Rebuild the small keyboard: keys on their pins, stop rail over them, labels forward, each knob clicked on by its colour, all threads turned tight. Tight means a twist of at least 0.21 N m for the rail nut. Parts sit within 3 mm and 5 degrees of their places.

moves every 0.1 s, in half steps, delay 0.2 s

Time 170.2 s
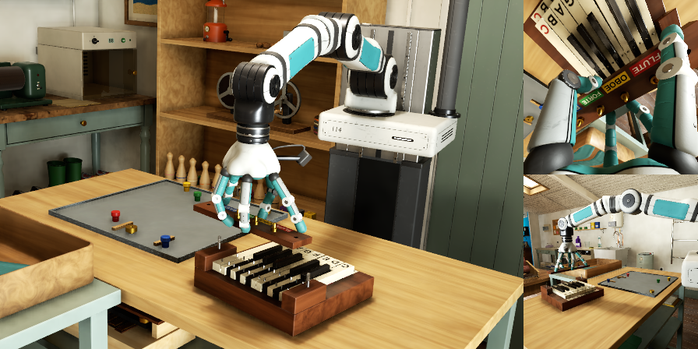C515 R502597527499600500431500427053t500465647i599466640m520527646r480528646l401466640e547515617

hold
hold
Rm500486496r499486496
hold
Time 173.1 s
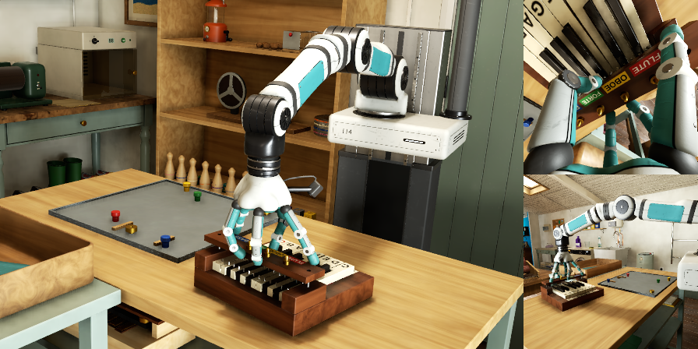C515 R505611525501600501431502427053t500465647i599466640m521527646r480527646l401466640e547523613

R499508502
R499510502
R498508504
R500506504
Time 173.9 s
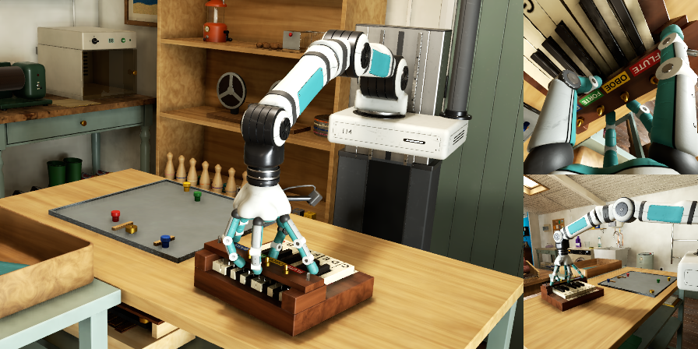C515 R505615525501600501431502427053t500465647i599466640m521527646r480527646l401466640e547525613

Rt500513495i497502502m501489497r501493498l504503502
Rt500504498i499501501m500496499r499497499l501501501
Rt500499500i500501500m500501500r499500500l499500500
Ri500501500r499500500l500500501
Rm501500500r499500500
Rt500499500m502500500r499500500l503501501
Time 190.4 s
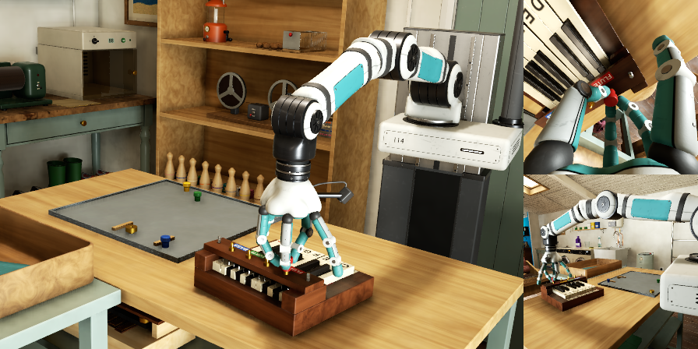C515 R517608512500600500431499427015t500484645i589471645m509512646r491512646l410471645e570524597

R500524504
R501528503
R501532503
R499500502500500500500
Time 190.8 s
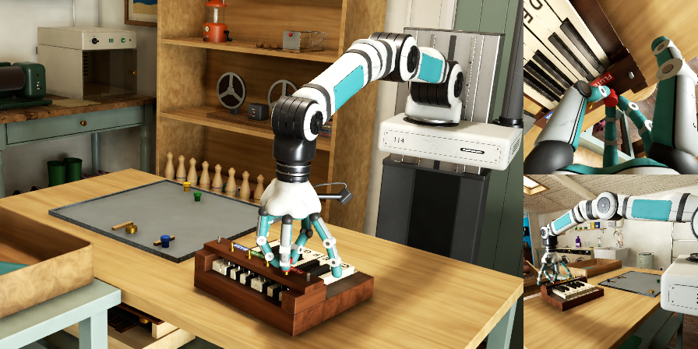C515 R517609512499600499431499427014t500484645i589471645m509512645r491512645l411471645e570525596

hold
hold
hold
hold
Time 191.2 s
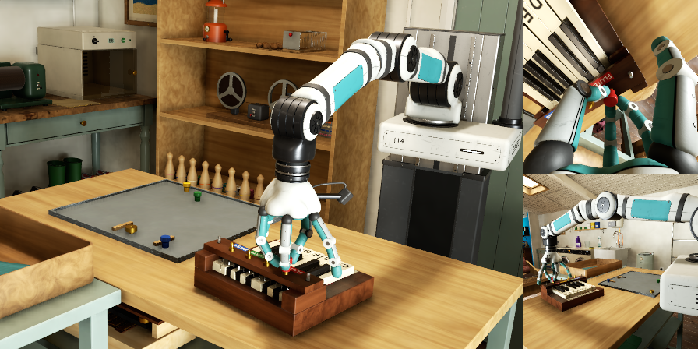C515 R517608512499600500431499427015t500484645i589471644m509512646r491512645l411471645e570524597

hold
R502498505501500498500
R502496505
R500494504
R501492503
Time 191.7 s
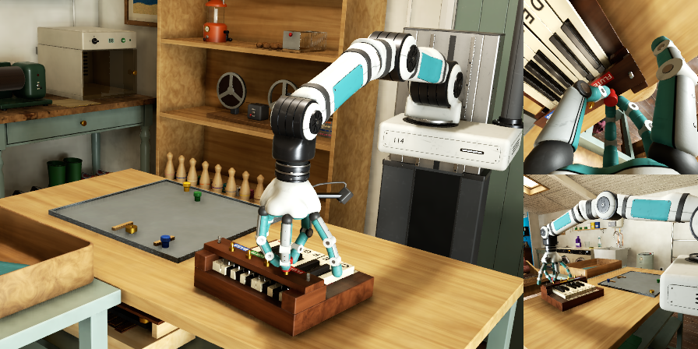C515 R517608512500600500431500427015t500484645i589471644m509512646r491512645l411471645e570524597

R501490503
hold
hold
hold
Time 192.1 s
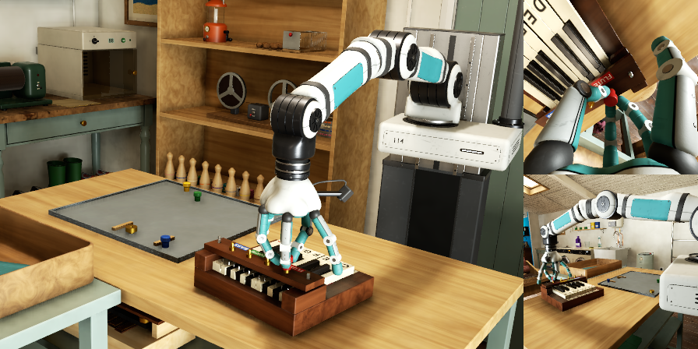C515 R517607512500600500431500427015t500484645i589471644m509512646r491512645l411471645e570523597

R501504503t500514492m492489493r508489493
R501506503t500501500m500499500r500499500
R500504504t500499500m500501500r500501500
Rr500501499
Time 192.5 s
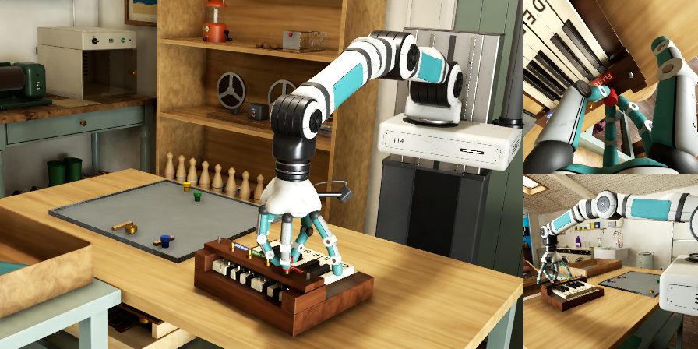C515 R517608512500600500431500427016t500483646i589471644m510512646r491512646l411471645e570523597

R501500503t500500499m500500499r500500499
R501496503t500499499i502500499m501501499r499501499l498499499
R501486503t500497500i504499498m502503500r498503500l496499498
R499472506t500497500m502503500r498503500
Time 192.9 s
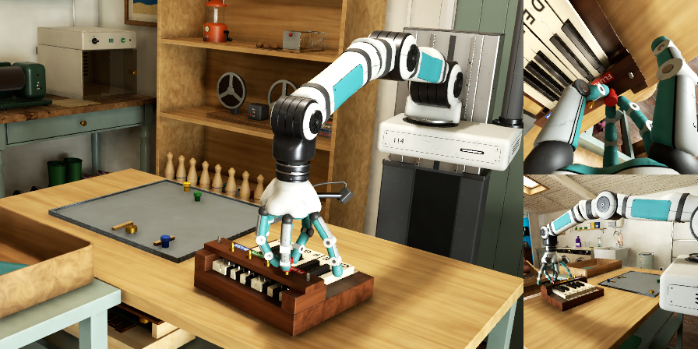C515 R517608512500600500431500427020t500481645i590471644m511514646r489514646l411471644e570523597

R495458515i507497496l492498496
R489454530500496500500i510496494l487496493
R479460561500490500500t500500501i515495490r499501501l488496493
R470474588500488500500t500500501i513496491l487495491
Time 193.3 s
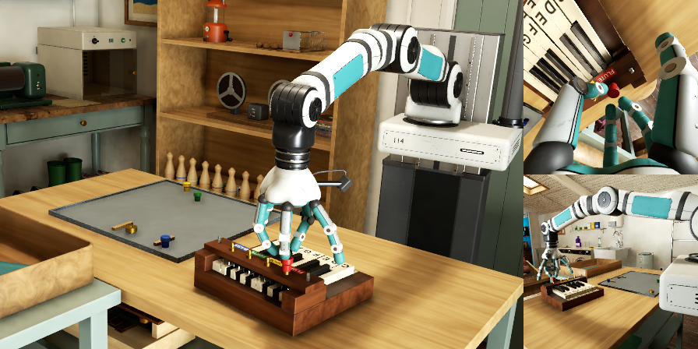C515 R515600516500600500433500426026t500479646i599467639m513517646r488517646l400468639e570516599

R466482601500486500500i511497492l490496492
R466486601500486500500t500499500
R466490601500486500500i504499497
R466492601500486500500l498500498
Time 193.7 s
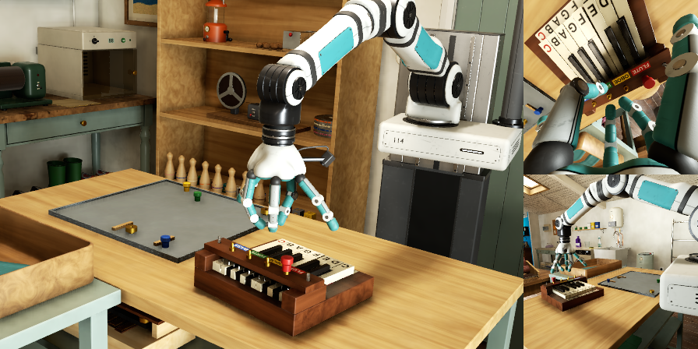C515 R508597535500600499440500420027t500479647i611464631m513517646r487518647l389464631e568498611

R466492601502486501500
R466494601502486501500l499500499
R466496601501486498500
R466496601501486498500
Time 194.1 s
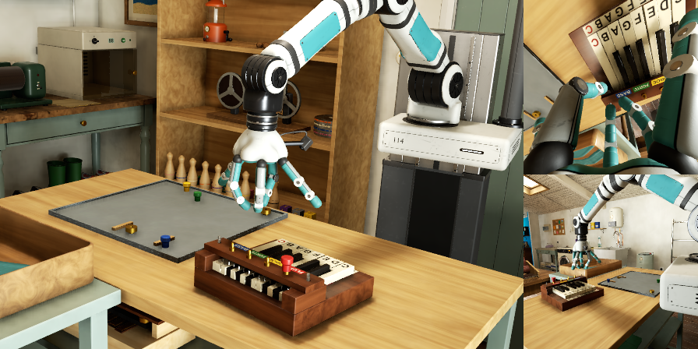C515 R501595557500600499449499414028t500478646i613463629m513517646r487518647l388464629e567488622

R466496601502486501500
R466496601502486501500
R466496601500486500500
R467496599500486500500
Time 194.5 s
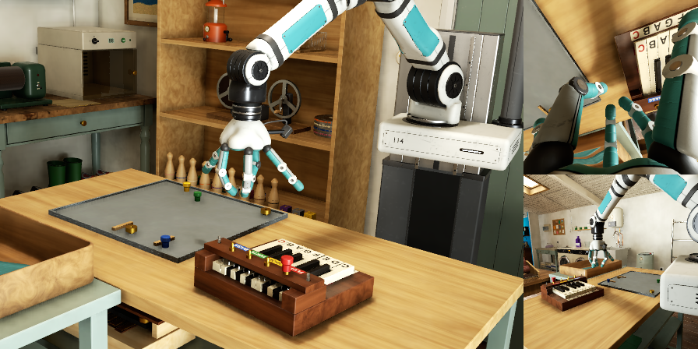C515 R492595582500600500460500408028t500478646i613463629m513517646r487518647l387464629e565482632

R467498599502486501500
R466498601502486501500
R466500601502486501500
R467500599500486500500
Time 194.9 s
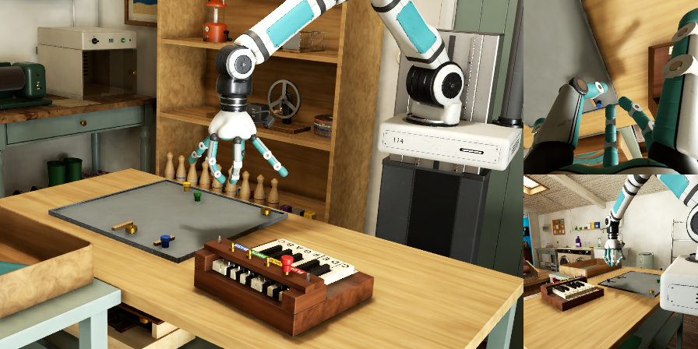C515 R485595601500600500469500405028t500478646i613463629m513517646r487518647l387464629e562479642

R467500599500486500500
R466500601502486501500
R467502599502486501500
R468504600500486500500
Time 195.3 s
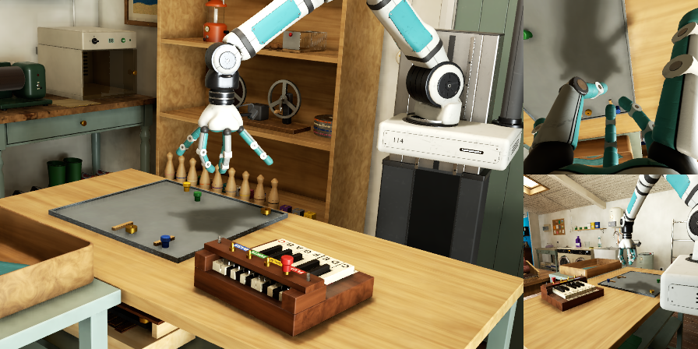C515 R476595626500600500481500402028t500478646i613463629m513517646r487518647l387464629e559478651

R468506600500486500500
R467506599501486503500
R467510599501486503500
R468514600502486501500
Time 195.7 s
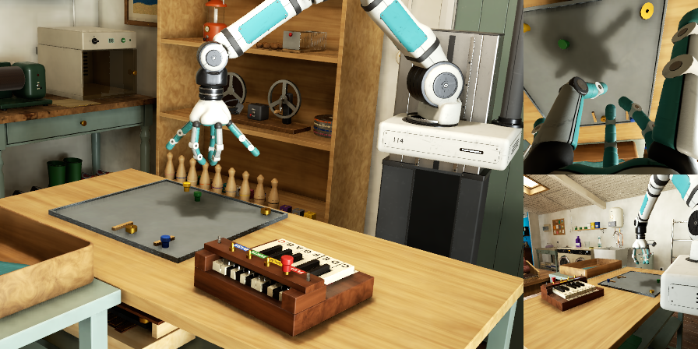C515 R469597645500600499491499400028t500478646i613463629m513517646r487518647l387464629e555480660

R467516598502486501500
R468518596500486500500
R468524596500486500500
R469530594502486501500
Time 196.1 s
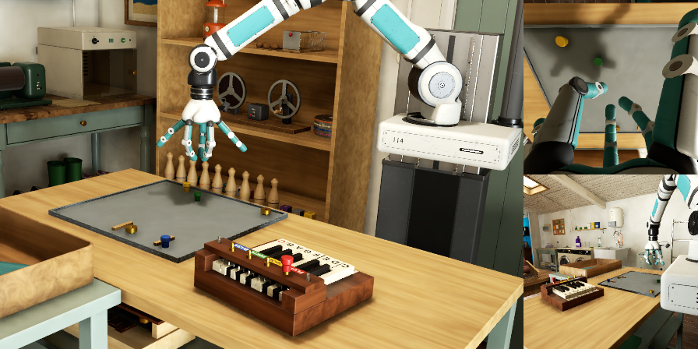C515 R461601670500600499503499400028t500478646i613463629m513517646r487518647l387464629e549486669

R471540591502488501500
R474548585501488503500
R477562569501490503500
R484572550502494501500
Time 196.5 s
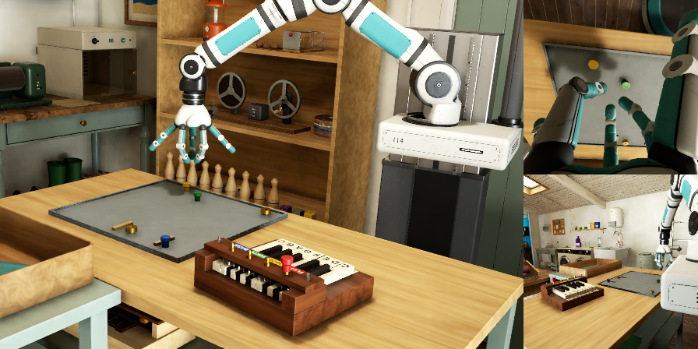C515 R455610687500600499512499401028t500478646i613463629m513517646r487518647l387464629e542495678

R493566528500496500500
R497548510
R501524503
hold
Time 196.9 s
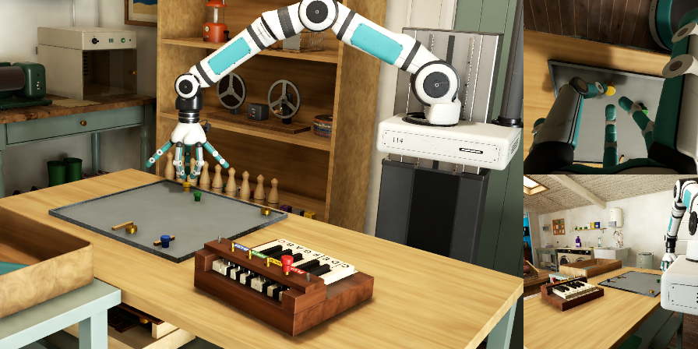C515 R452625694501600499516499401028t500478646i613463629m513517646r487518647l387464629e537506682

hold
hold
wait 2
R504498497
hold
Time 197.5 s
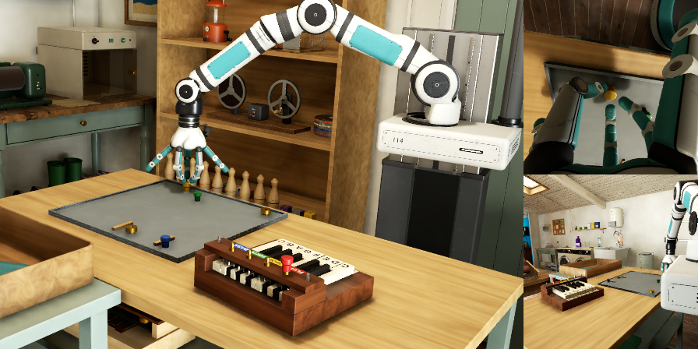C515 R452625694500600499516499401028t500478646i613463629m513517646r487518647l387464629e536506682

R504496497
hold
hold
hold
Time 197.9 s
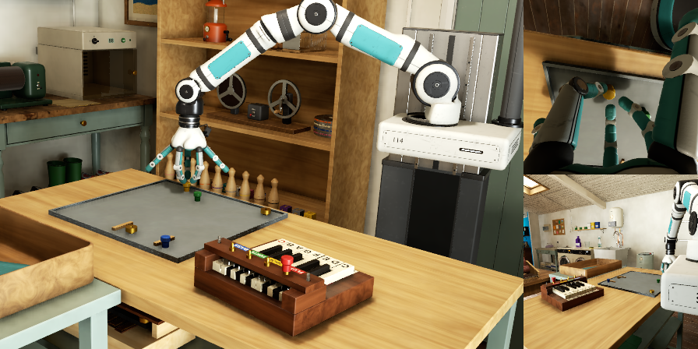C515 R453625694500600500516499401028t500478646i613463629m513517646r487518647l387464629e537505682

R498508499
R497516501
R500518500
R502516501
hold
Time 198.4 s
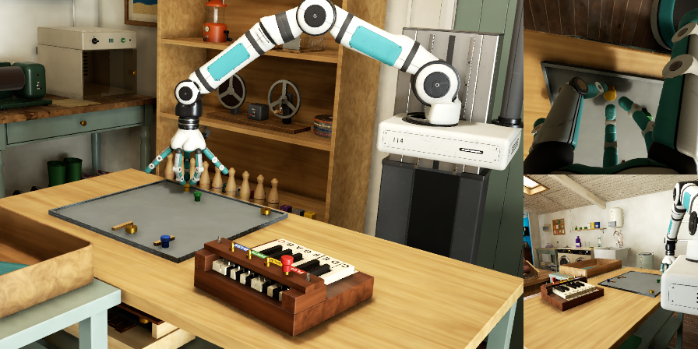C515 R452627694500600499516499401028t500478646i613463629m513517646r487518647l387464629e535508682

R502500501
R503498499
hold
hold
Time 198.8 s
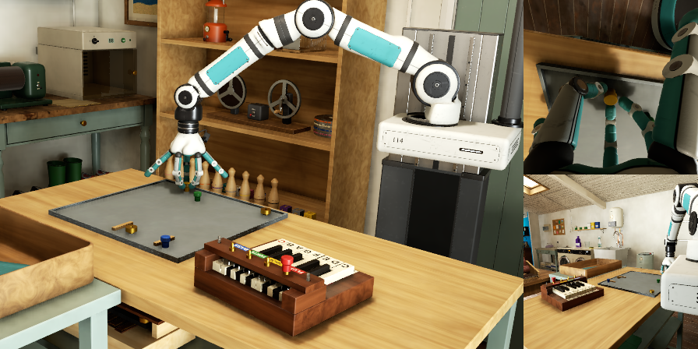C515 R452629694500600499516499401028t500478646i613463629m513517646r487518647l387464629e535509682

hold
R502500501t500503500m498498500r502497500
R502502501t500505500m498497500r503496500
Rr503496500
Rt500505500m498497500r503496500
Rt500505500m497497500r503496500
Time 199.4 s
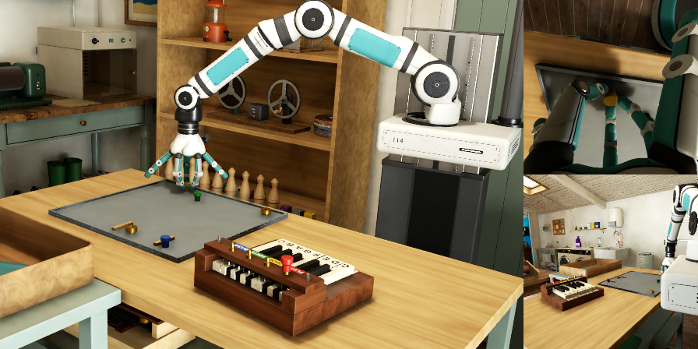C515 R452630694500600499516499401020t500482647i613463629m511515646r489514647l387464629e535509682

Rt500499500r501500500
R503494499t500503498m498498499r503496498
R503488499t500509495i497501502m496495496r505493495l505501504
R502476501t500514492i494502505m494492494r507490493l506502505
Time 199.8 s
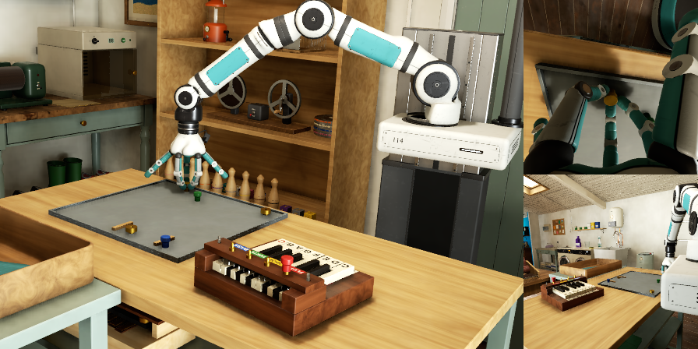C515 R452629694500600499516499401019t500482647i613463629m510514647r490514648l387464629e535509682

R502466501i494502505m494492494r507490493l506502505
R504450497i494502505l506502505
R504436491502502501500i494502505l506502505
R511424470502504501500i494502505l506502504
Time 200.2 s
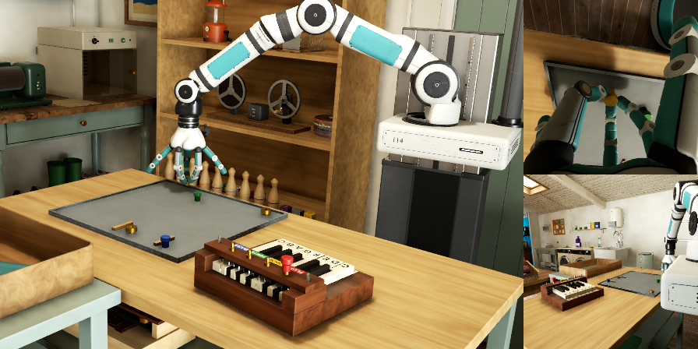C515 R452620694500600500515500401016t500484646i606466635m510513646r491513647l395466635e537504681

R519420447500508500500i494502504l506502504
R525430427500512500500i494502504l506502504
R529444414498514499500i495502503m494492495l507502504
R531458406498514499500i494502503l507502504
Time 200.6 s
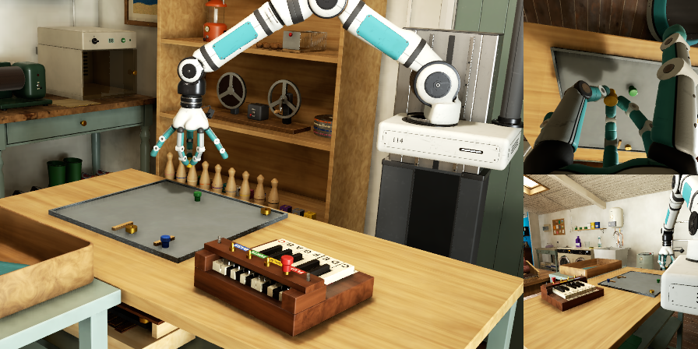C515 R455606683499600500509500400016t500484646i599468640m510513646r491513647l401468640e544492676

R533466405500514500500l507502504
R534474403501514498500i495501503l506502503
R533478401498514499500i495502502
R533482401498514499500
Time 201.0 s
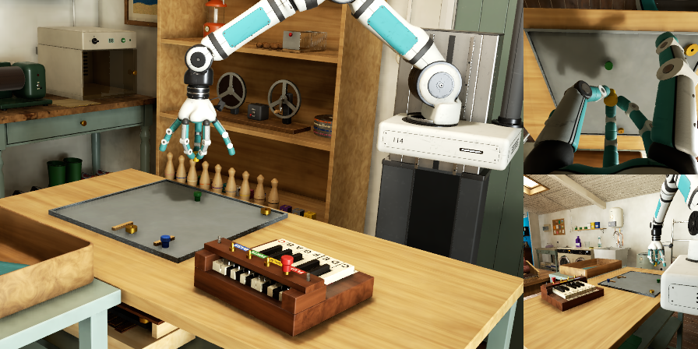C515 R463598659500600501497501400016t500484646i593470644m510513646r491513647l410470644e550484666

R535484401500516500500
R535486401500516500500
R536490400498514499500
R534492399498514499500
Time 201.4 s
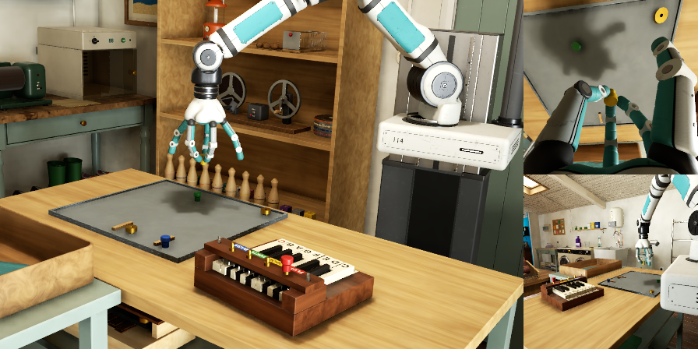C515 R469596640499600501487501401016t500484646i589471645m510513646r491513647l411471645e555480657

R533492401498516499500
R535494401500516500500
R535496401500514500500
R533498401498514499500
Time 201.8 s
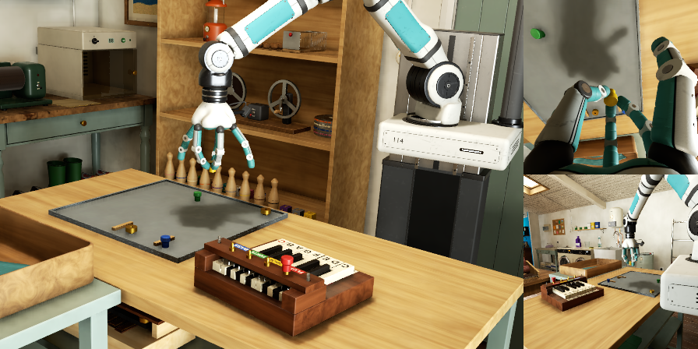C515 R478595615500600501474501403016t500484646i589471645m510513646r491513647l411471645e559480648

R533498401498516499500
R536498400499516502500
R534498399499514502500
R533500401498514499500
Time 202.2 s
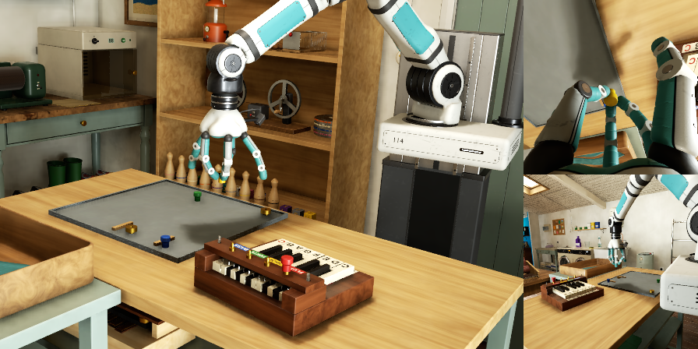C515 R485595592499600501463500407016t500484646i589471645m510513646r491513647l411471645e561481639

R533500402498514499500
R533500401498516499500
R535500401498516499500
R535502401499514502500
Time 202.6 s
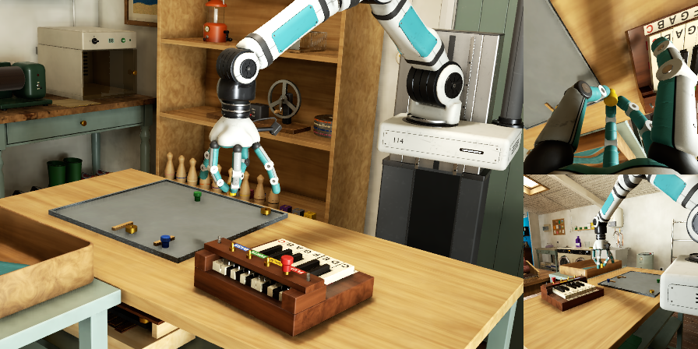C515 R492595570500600501452501412016t500484646i589471645m510513646r491513647l411471645e563486629

R533502401499514502500
R533504401498516499500t500511494m494491494r506489493
R533504402498516499500
R533506402500514500500
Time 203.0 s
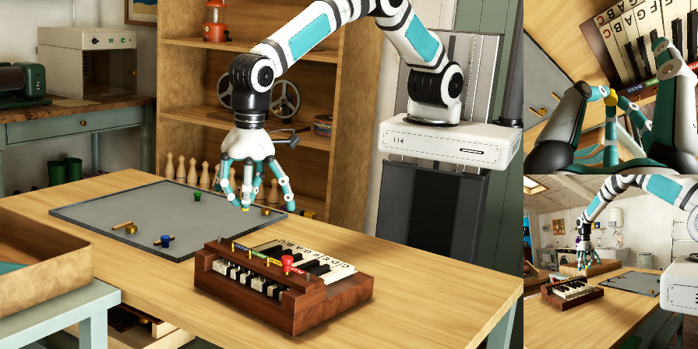C515 R498596550500600501443500418016t500484646i589471645m510513646r491513647l411471645e564494618

R533508402500514500500
R533514405497514501500
R529518414497512501500
R520526441498510499500
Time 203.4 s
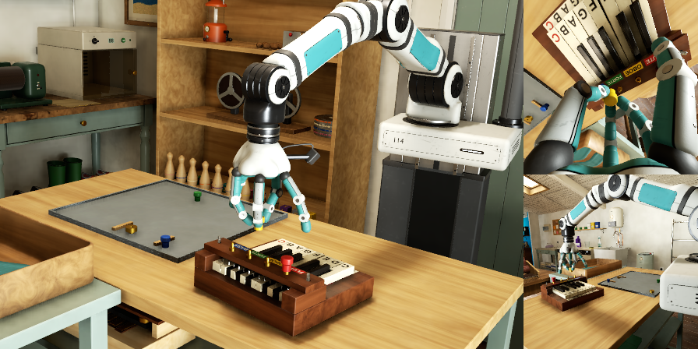C515 R506599526500600501434500425016t500484646i589471645m510513646r491513646l411471645e566508606

R511530470
R504518491
hold
hold
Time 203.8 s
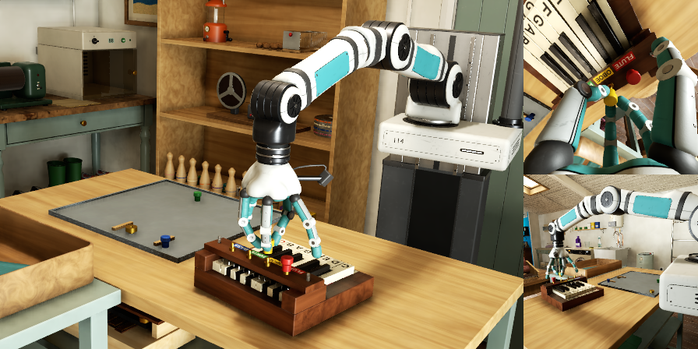C515 R509604519500600501431501428016t500484646i589471645m510513646r491513646l411471645e566519601

R498498504
hold
R501502503499500502500
R503506504
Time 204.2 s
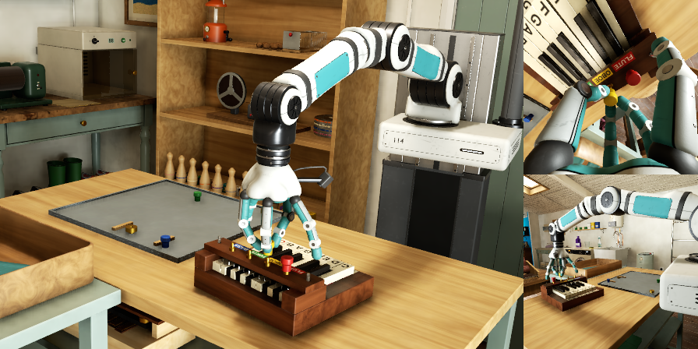C515 R508604519500600500431500427016t500484646i589471645m510513646r491513646l411471645e566519601

R502506505
R500504504
R501504503
R501508503
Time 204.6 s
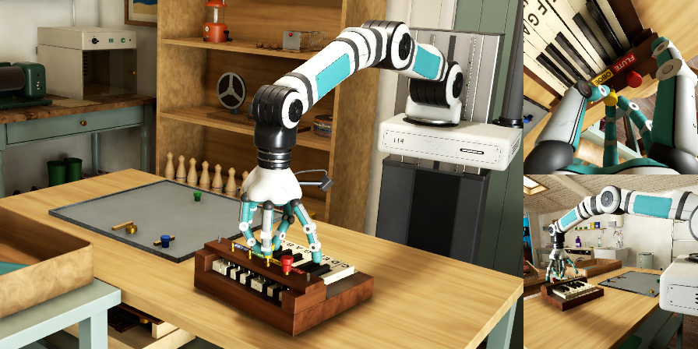C515 R508606520499600500431500427016t500484646i589471645m510513646r491513646l411471645e566518601

R501508503
R501508503
hold
hold
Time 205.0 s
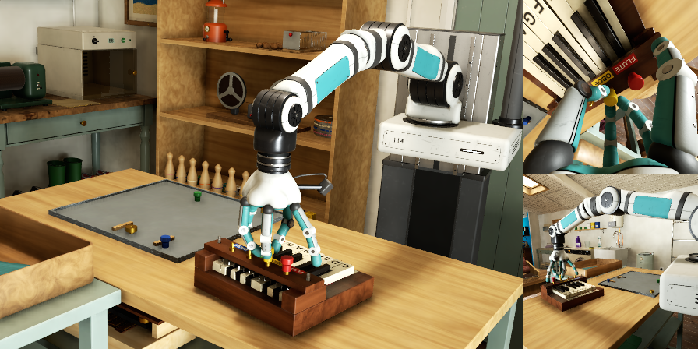C515 R509608520499600500431500427016t500484646i589471645m510513646r490513646l411471645e566519601

hold
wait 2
R500500504
hold
hold
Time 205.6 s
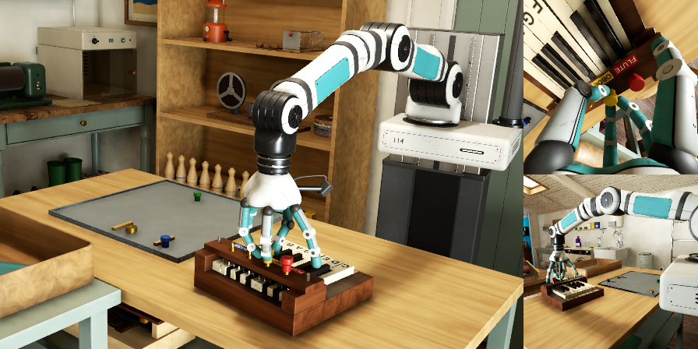C515 R509608520499600500431500427016t500484646i589471645m510513645r491513646l411471645e566519601

R500500504
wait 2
Rt500519488i502499499m491487491r510484489l498499499
R501506503t500527481m486481485r514478483
R501510503t500528480i501499500m486480484l499500500
R500512504r514478482
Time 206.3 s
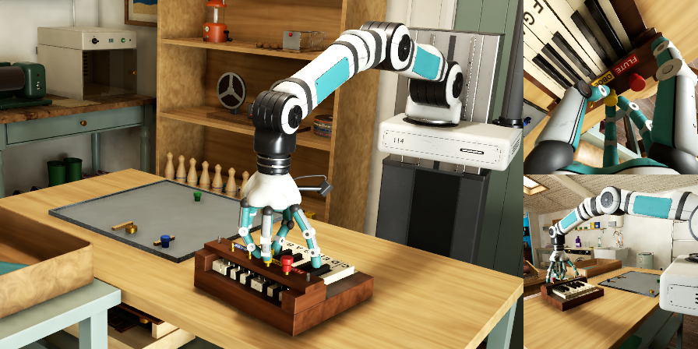C515 R509608520499600500431500427015t500484646i590471644m509512645r491512646l410470644e566519601

R500516504i499500501l501501501
R500520504
R500524504
R500528504m485481484r515479483l501500500
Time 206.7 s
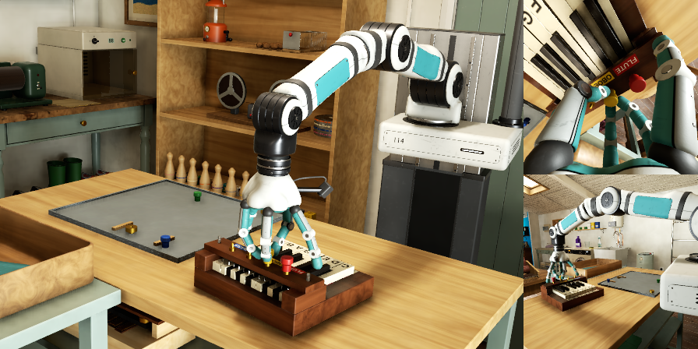C515 R509609520499600499431499427015t500485645i590471645m509512645r491512646l410471645e566519600

R500532504
R499500502500500500500
hold
hold
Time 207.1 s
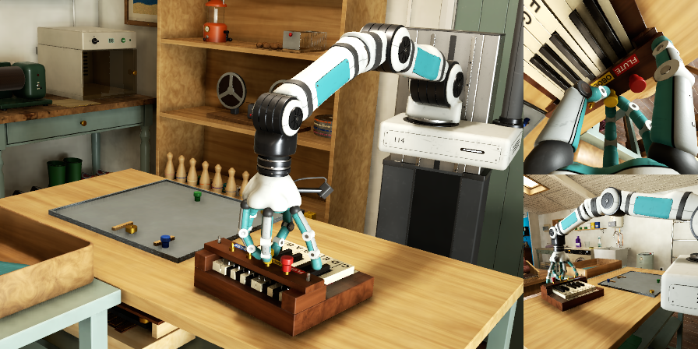C515 R509608520499600499431499428015t500485645i590471645m509513645r491513646l411471645e566520600

R500502504500500500500
hold
hold
R500498504501500498500
R500496504
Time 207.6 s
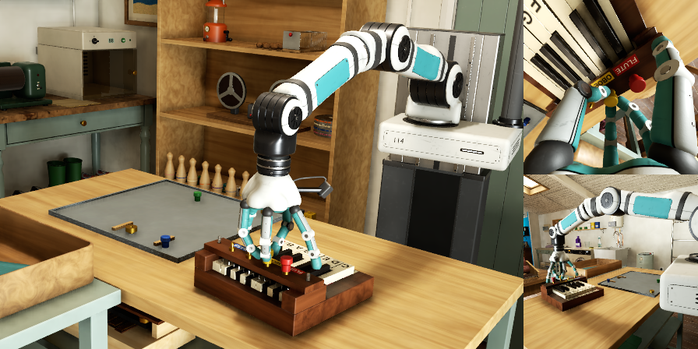C515 R508608520499600500431499428015t500485645i590471645m509513645r491513646l411471645e566519600

R500494504
R500492504
R501492503
hold
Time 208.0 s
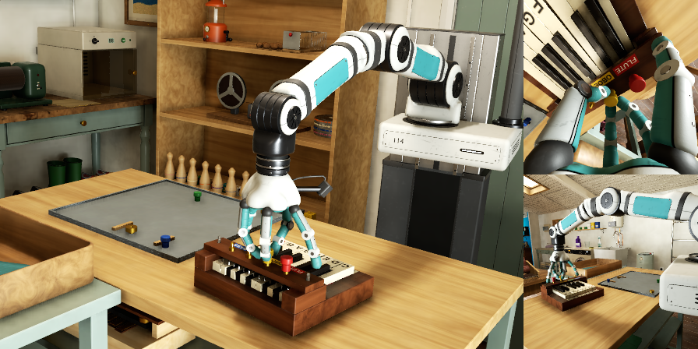C515 R508608520500600500431500428015t500485645i590471645m509513645r491513646l411471645e566519601

hold
hold
R501496503
R501494503
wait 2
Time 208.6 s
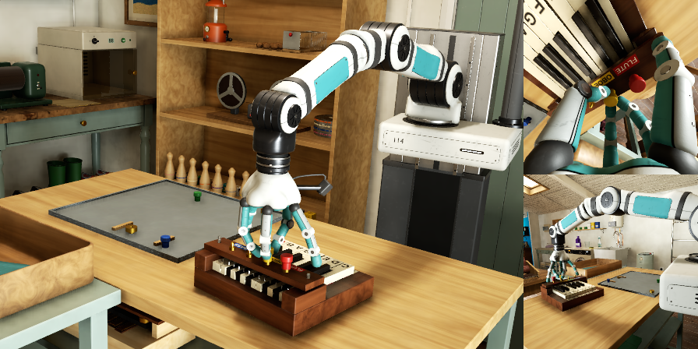C515 R508607520500600500431500428015t500485645i590471645m509513645r491513646l411471645e566519601

hold
R501500503t500514491m492489493r509488492
R501504503t500500501m500499500r500499500
R501504503t500499500m500501500r500501500
Rr500501500
R501498503t500500498m500501499r500501499
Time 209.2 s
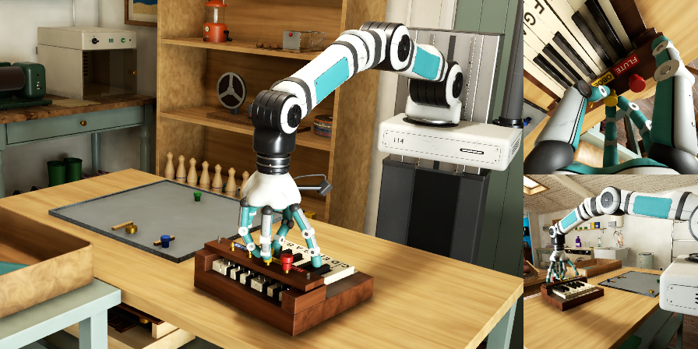C515 R508608520500600500431500428019t500482647i590471645m510514646r490514647l411471645e566519601

R501494503t500500499
R501484503t500498499m501502499r499502499
R500472504
R497458516i503499499m501501500r498502500l497499499
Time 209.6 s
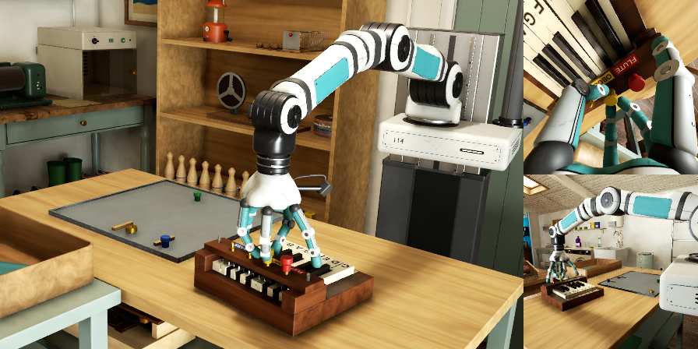C515 R509607520500600500431500428020t500482645i590471645m510515645r490515646l411471645e566519601

R491452531t500498501i513496493m501501501r498502501l488496493
R483460561i516495490l484495491
R475472588t500498501i515495489m501501501l485495490
R469480603t500499501i510497492m501501501l488496491
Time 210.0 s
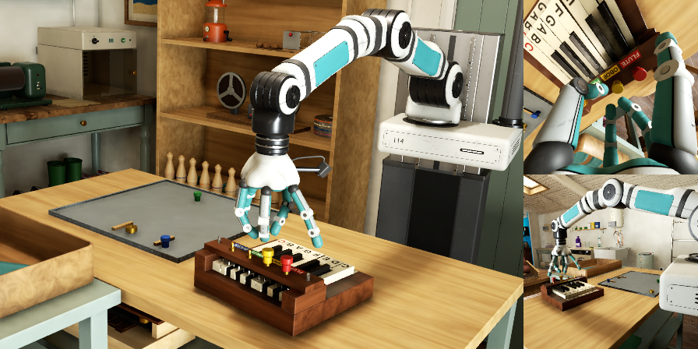C515 R506598527500600500431500428025t500479646i600467640m512517646r488517646l401468640e566508606

R468486605i508498493l495498495
R468490605l492497493
R469492603i503499497l494498495
R471494604
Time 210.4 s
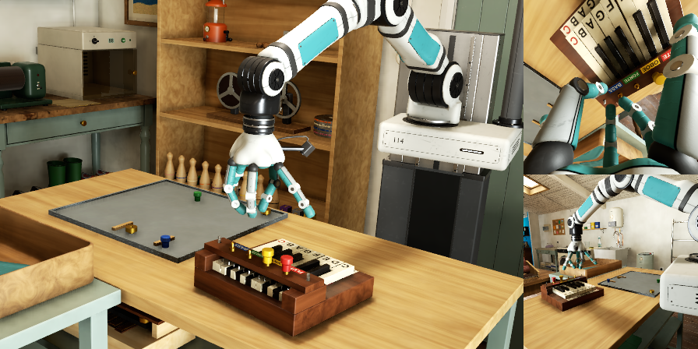C515 R499595549500600500431500428027t500478647i611464631m512517646r487517647l393465634e565493618

R471494604l497499497
R469494603
R469496603
R469498603
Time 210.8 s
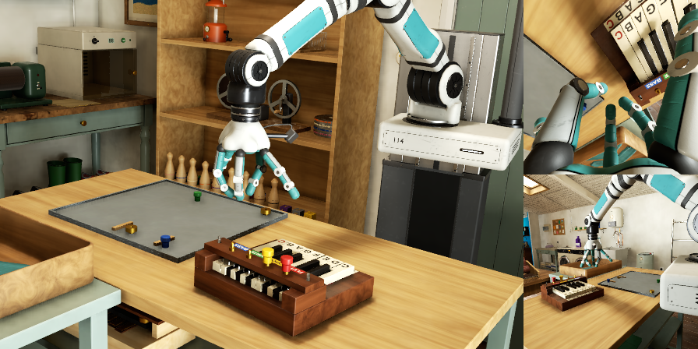C515 R493594572500600500431500428027t500478647i612464629m512517646r487517647l388463630e564485629

R469498603
R471498604
R471498604
R469498603
